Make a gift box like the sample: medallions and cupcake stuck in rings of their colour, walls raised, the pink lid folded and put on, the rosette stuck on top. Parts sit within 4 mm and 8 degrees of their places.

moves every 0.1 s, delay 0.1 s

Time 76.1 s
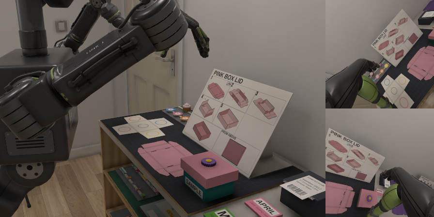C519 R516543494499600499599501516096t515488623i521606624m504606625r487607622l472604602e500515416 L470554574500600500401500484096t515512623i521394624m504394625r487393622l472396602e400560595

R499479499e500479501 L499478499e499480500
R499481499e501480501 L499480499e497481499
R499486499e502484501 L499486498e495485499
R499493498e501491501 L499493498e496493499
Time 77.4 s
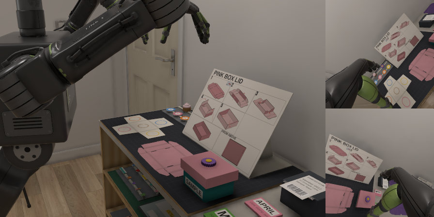C519 R515535497499600499599501517096t515488623i521606624m504606625r487607622l472604602e500506420 L468546577500600500401500483096t515512623i521394624m504394625r487393622l472396602e396551598

B491534508
B489540509
B488546510
B487550511
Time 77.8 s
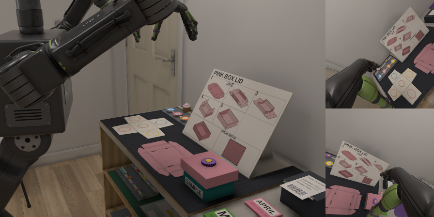C519 R506535517499600499598501519096t515488623i521606624m504606625r487607622l472604602e493506438 L457546595500600500402500481096t515512623i521394624m504394625r487393622l472396602e385552614

B487552512
B486554512
B486554512
B486553512
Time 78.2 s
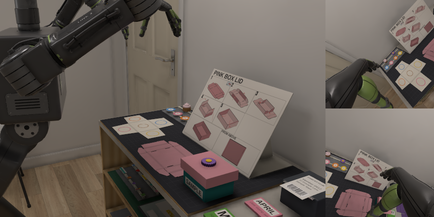C519 R495535542499600499597501523096t515488623i521606624m504606625r487607622l472604602e484506463 L443546619500600499403500477096t515512623i521394624m504394625r487393622l472396602e370551635

B487550512
B488546511
B489541509
B491535508
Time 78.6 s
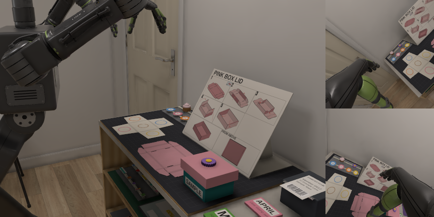C519 R483535564500600499597501526096t515488623i521606624m504606625r487607622l472604602e476506484 L429546639500600499403500474096t515512623i521394624m504394625r487393622l472396602e356551652

B493528506
B495519504
B497511502
hold
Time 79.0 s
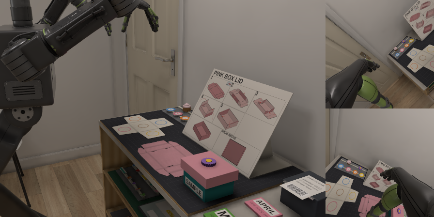C519 R478535574500600499596501527096t515488623i521606624m504606625r487607622l472604602e472506493 L422546648501600499404500472096t515512623i521394624m504394625r487393622l472396602e350551660

R501499497
hold
hold
hold
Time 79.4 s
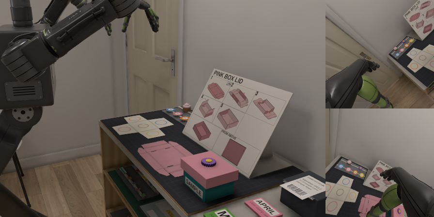C519 R478535573499600499596501527096t515488623i521606624m504606625r487607622l472604602e472506494 L423546647500600500404500473096t515512623i521394624m504394625r487393622l472396602e349551660

hold
hold
hold
hold
